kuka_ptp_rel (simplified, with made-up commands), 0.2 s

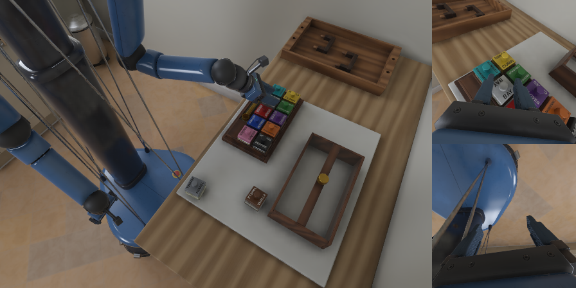R joints 0 -28 69 0 -59 172, 59 -216 539, -30 0 -95, 14 -99 -4, 94. L joints 16 -21 122 -27 -56 -146, 419 399 885, 56 55 -62, 70 -72 0, 43. Torso joints 689. Base. Camera 617 -212 1568, -31 42 -85, 82 58 -1

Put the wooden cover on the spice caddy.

R: PTP_REL {A1 0.06, A2 0.01, A3 -0.02, A4 -0.02, A5 0.02, A6 -0.05}
L: PTP_REL {A1 -1.20, A2 -0.10, A3 2.69, A4 -0.17, A5 -2.84, A6 -0.15}
